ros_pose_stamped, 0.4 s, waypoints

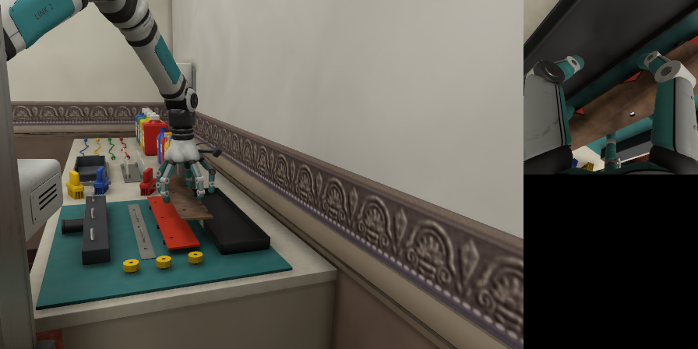R 616 -295 94, 1 -4 -100, -21 98 -4, 129, tips 0 -72 147, 69 -24 147, 42 59 147, -42 59 146, -69 -24 147. Camera -502 -309 411, 96 -17 -23, -17 -99 3
pose: {position: {x: 0.6157, y: -0.2946, z: 0.0942}, orientation: {x: -0.104, y: 0.994, z: -0.018, w: 0.001}}
gripper: {position: 0.1286}
thumb: {thumb_x: 0.0000, thumb_y: -0.0722, thumb_z: 0.1470}
index: {index_x: 0.0692, index_y: -0.0242, index_z: 0.1467}
middle: {middle_x: 0.0422, middle_y: 0.0589, middle_z: 0.1465}
ring: {ring_x: -0.0421, ring_y: 0.0588, ring_z: 0.1462}
little: {little_x: -0.0691, little_y: -0.0242, little_z: 0.1467}

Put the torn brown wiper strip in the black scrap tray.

pose: {position: {x: 0.6278, y: -0.3659, z: 0.0827}, orientation: {x: -0.104, y: 0.994, z: -0.024, w: 0.001}}
gripper: {position: 0.1136}
thumb: {thumb_x: 0.0000, thumb_y: -0.0723, thumb_z: 0.1469}
index: {index_x: 0.0586, index_y: -0.0075, index_z: 0.1466}
middle: {middle_x: 0.0348, middle_y: 0.0415, middle_z: 0.1475}
ring: {ring_x: -0.0355, ring_y: 0.0433, ring_z: 0.1467}
little: {little_x: -0.0580, little_y: -0.0075, little_z: 0.1467}
